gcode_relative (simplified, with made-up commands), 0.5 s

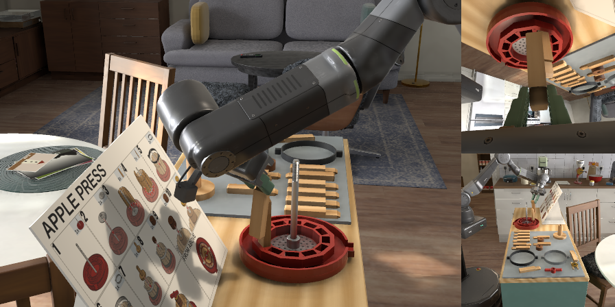R 511 309 173, -3 -71 -71, 100 -8 4, 23. Base. Camera 33 1027 561, 56 -75 -36, -80 -59 -1

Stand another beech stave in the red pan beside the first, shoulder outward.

G91 G1 X-10.5 Y-18.9 Z-26.5 A-7.0 B2.1 C1.8 S0.0
